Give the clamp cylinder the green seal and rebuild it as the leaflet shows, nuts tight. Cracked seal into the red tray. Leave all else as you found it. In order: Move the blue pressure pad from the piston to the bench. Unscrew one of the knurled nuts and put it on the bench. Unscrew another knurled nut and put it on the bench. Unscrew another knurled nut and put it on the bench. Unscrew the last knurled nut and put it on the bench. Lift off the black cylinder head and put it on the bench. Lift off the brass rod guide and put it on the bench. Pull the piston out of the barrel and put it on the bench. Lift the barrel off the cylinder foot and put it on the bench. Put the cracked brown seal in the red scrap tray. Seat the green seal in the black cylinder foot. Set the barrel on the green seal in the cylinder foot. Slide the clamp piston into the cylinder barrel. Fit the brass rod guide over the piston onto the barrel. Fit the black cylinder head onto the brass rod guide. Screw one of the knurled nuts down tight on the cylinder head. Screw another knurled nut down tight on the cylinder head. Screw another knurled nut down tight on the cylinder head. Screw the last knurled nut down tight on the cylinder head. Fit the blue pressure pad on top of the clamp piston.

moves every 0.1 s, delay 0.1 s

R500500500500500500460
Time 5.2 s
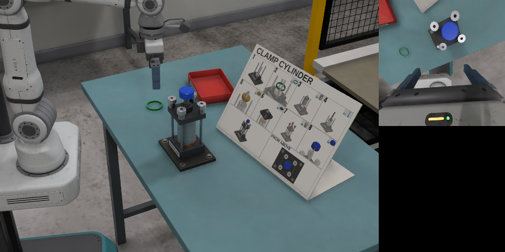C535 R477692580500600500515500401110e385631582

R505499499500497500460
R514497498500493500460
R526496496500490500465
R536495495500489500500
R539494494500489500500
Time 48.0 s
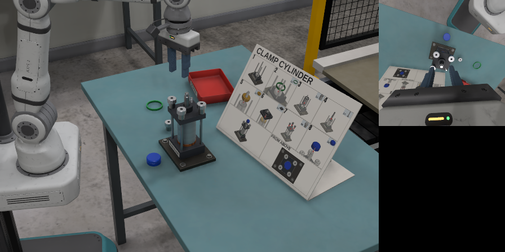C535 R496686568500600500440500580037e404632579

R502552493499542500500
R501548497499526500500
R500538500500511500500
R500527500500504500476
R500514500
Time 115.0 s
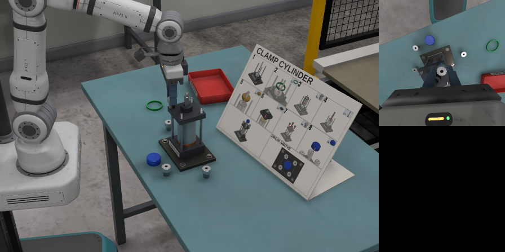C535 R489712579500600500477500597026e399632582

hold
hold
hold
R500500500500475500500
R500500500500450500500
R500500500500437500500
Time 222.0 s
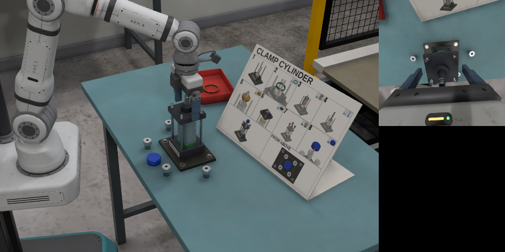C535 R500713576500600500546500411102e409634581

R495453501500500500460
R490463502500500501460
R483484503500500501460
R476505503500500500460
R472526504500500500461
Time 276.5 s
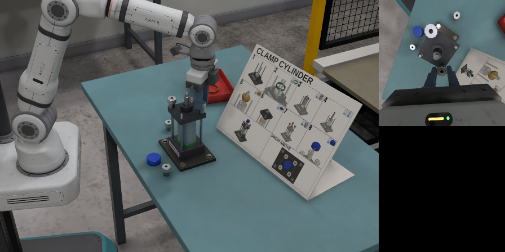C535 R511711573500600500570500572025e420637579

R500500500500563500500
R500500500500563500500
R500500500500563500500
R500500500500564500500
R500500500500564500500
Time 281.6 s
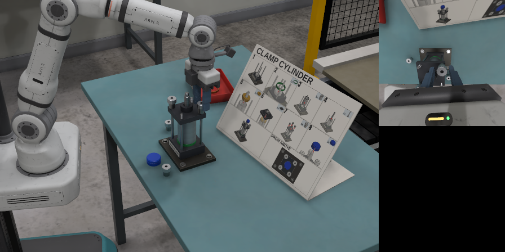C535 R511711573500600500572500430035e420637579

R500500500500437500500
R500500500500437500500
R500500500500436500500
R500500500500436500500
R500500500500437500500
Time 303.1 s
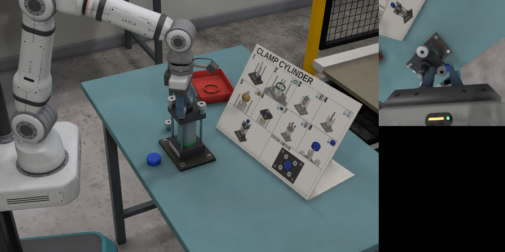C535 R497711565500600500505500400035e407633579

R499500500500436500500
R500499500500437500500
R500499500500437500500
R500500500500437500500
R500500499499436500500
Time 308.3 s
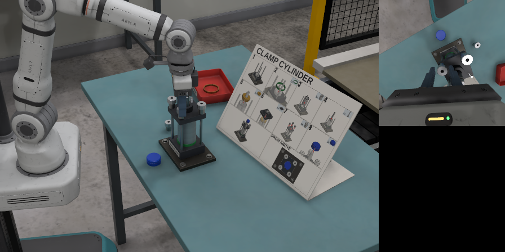C535 R497711565500600500489500599035e407633579

hold
R500500500500487500500
R500500501500463500500
R500500501500445500500
R499500500500438500500
R499500500500437500500
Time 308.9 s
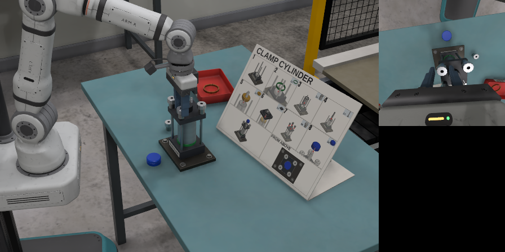C535 R497711565500600500440500580035e407633579

R500500500500436500500
R500500500500436500500
R500500500500436500500
R500500500500437500500
R500500500500437500500
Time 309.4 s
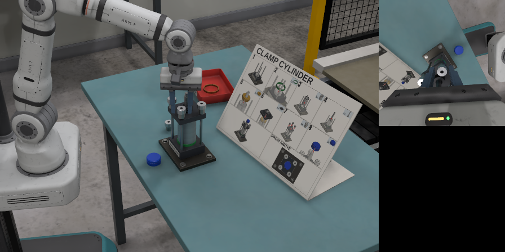C535 R497711565500600500402500481035e407633579

R500500500500437500500
R500499500500436500500
R500499500500436500500
R500500500500436500500
R500500499500437500500
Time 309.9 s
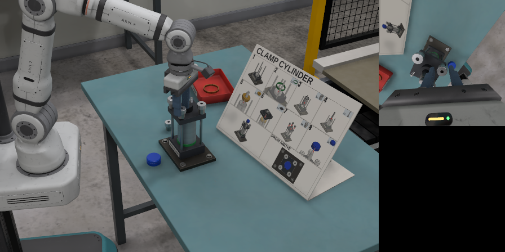C535 R497711565500600501484501401035e407633579

R500500500500437500500
R500500500499437500500
R500500500499436500500
R500500500500436500500
R500500500500437500500
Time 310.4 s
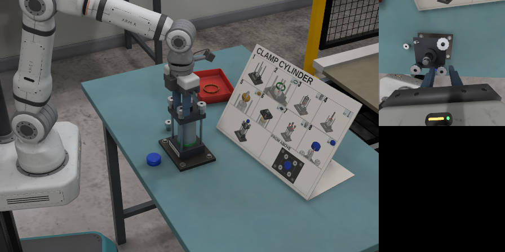C535 R497711565500600500574500433035e407633579

R500500500500437500500
R499499500500437500500
R500499500500436500500
R500500500500436500500
R500500500500437500500
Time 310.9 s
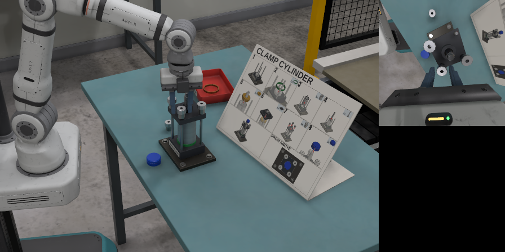C535 R497711565500600500589500546035e407633579

R500500500500437500500
R500500500500450500478
R500500500500473500500
hold
hold
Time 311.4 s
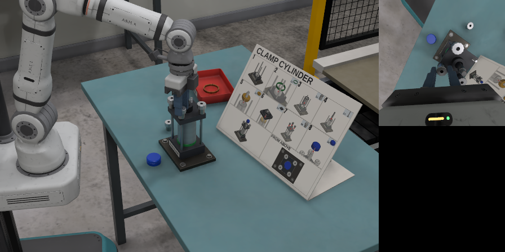C535 R497711565500600500540500592026e407633579

hold
hold
R500500500500513500500
R500500500500537500500
R500500500500556500500
R500500500500562500500
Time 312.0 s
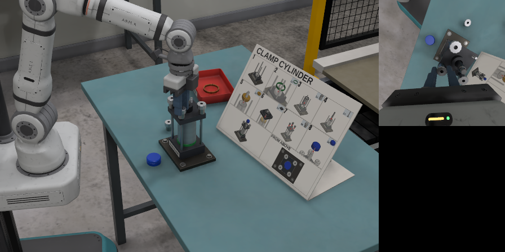C535 R497711565500600500567500574025e407633579

R500500500500563500500
R500500500500563500500
R500500500500564500500
R500500500500564500500
R500500500500564500500
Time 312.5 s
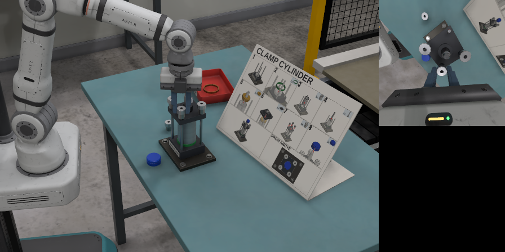C535 R497711565500600500596500474025e407633579

R500500500500563500500
R500500500500563500500
R500500500500564500500
R500500500500564500500
R501500500500563500500
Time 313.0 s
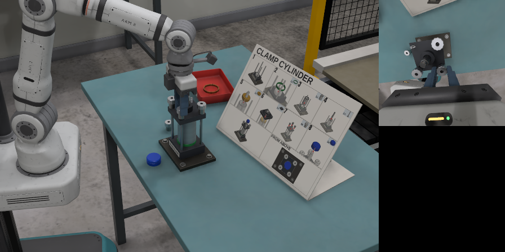C535 R496711565500600500519500402025e407633579

R501500499500563500500
R501500499500564500500
R501500499500564500500
R500500499500564500500
R500500499500563500500
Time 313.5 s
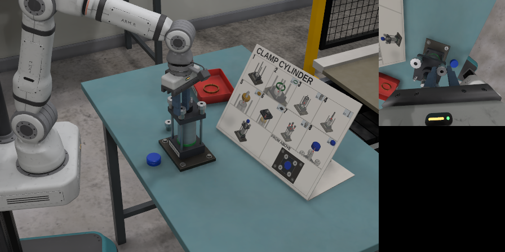C535 R497711565500600500421501439025e407633579

R500500499500563501500
R500500499500563501500
R500500499500564500500
R500500499500564500500
R500500499500564500500
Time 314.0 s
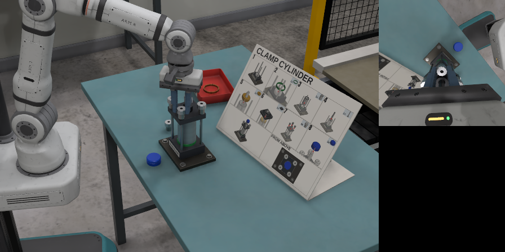C535 R497712565500600500415500553025e407633579

R500500499500563500500
R500500499500563500500
R500500499500550500500
R500500499500527500500
hold
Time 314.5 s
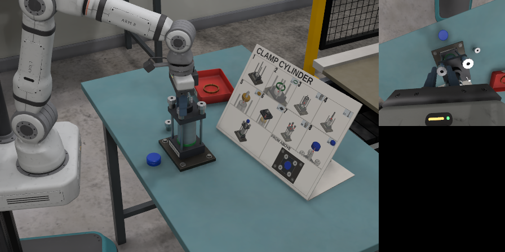C535 R497712565500600500486500599025e407633579

R500500499500501500500
hold
R500500499500500500510
hold
hold
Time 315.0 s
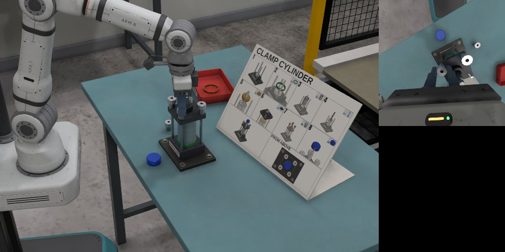C535 R497712565500600500489500599029e407633579

hold
R500500501500495500500
R500500501500475500500
R500500500500453500500
R499500500500440500500
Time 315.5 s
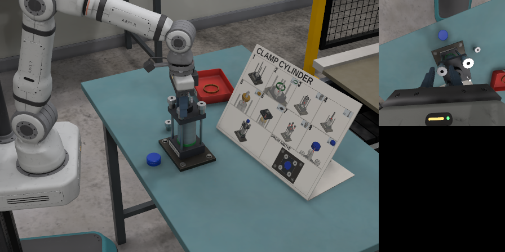C535 R497712565500600500449500586035e407633579

R499499500500437500500
R500499500500436500500
R500500500500436500500
R500500500500436501500
R500500500500437500500
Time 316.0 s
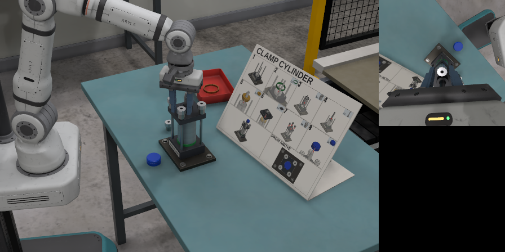C535 R497711565500600500400500492035e407633579

R500500500500437500500
R500500500500437500500
R500500500500436500500
R500500500500436500500
R500500500500437500500
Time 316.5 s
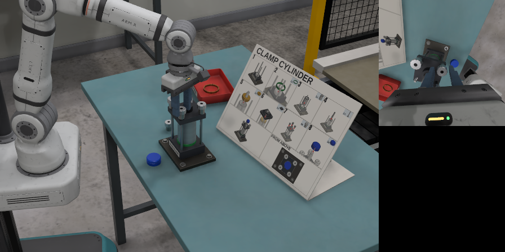C535 R497712565500600500462500407035e407633579

R500499500500437500500
R500500500500436500500
R500500500500436500500
R500500500500437500500
R500499500500437500500
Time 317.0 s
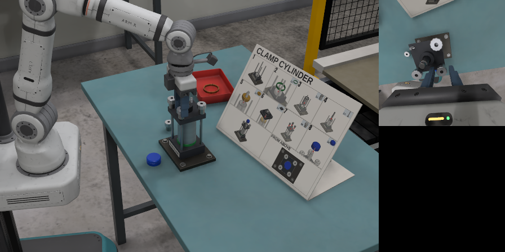C535 R497712565500600500557500418035e407633578

R500500500500437500500
R500500500500436500500
R500500500500436500500
R500500500500436500500
R500500500500437499500
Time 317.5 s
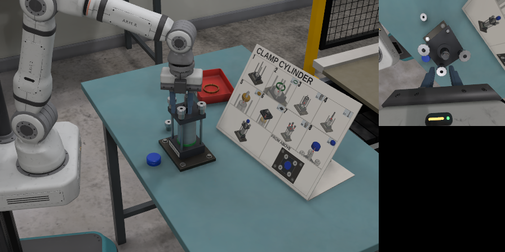C535 R497712565499600500599501515035e408633578

R500500500500437499500
R499499499500437500500
R499499499500440500478
R500500500500461500500
R500500500500484500500
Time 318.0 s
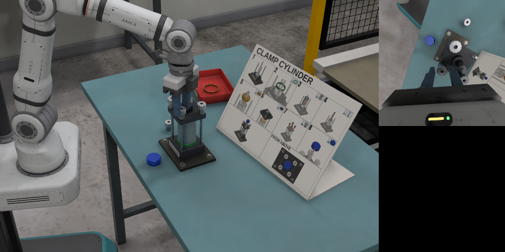C535 R497712565500600500541500591030e407633579

hold
hold
hold
R500500500500504500490
R500500500500525500500
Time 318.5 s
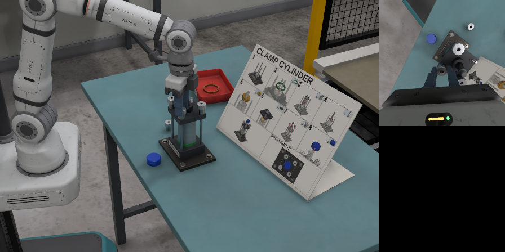C535 R497712565500600500541500591025e407633579

R500500500500548500500
R500500500500561500500
R500500500500563500500
R500500500500563500500
R500500500500563500500
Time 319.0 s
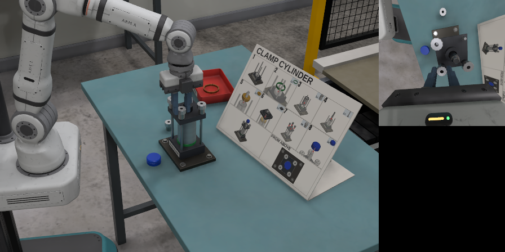C535 R497712565500600500598500517025e407633579

R500500500500563500500
R500500500500564500500
R500500500500564500500
R500500500500564500500
R500500500500563500500
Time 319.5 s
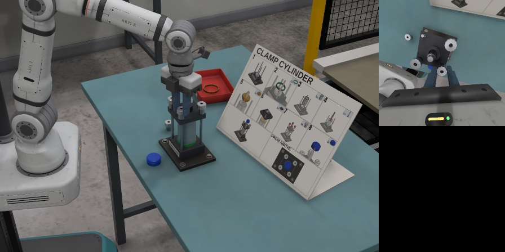C535 R497712565500600500559500420025e407633579

R500500500500563500500
R500500500500563500500
R500500500500564500500
R500500499500564500500
R500500499500564500500
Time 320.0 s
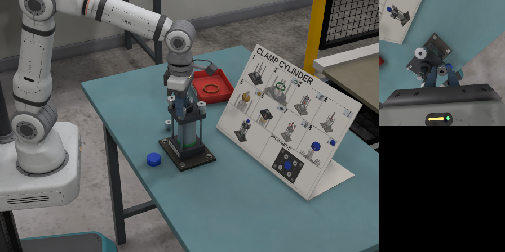C535 R497712565500600500455500411025e407633579

R500500499500563500500
R500500499500563500500
R500500499500564500500
R500500499500564500500
R500500499500564500500
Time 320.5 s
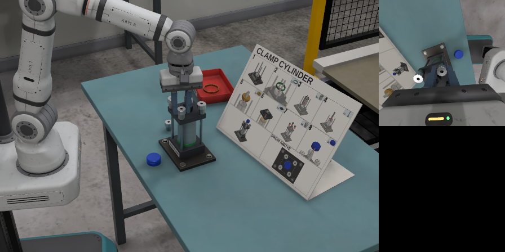C535 R497712565500600500401500512025e407633579

R500500499500563500500
R500500499500563500500
R500500499500563500500
R500500499500564500500
R500500499500560500500
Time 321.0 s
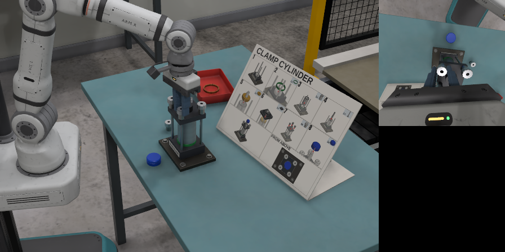C535 R497712565500600500455500590025e407633579

R500500499500539500500
R500500499500516500500
hold
hold
R500500499500500500510
hold
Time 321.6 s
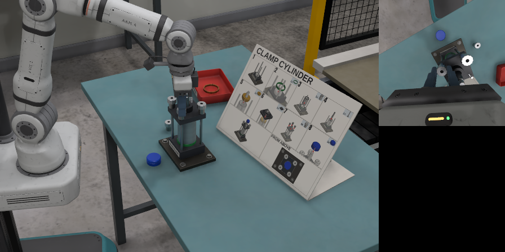C535 R497712565500600500489500599025e407633579

hold
R500500500
R500500501500496500500
R500500500500478500500
R500500500500458500500
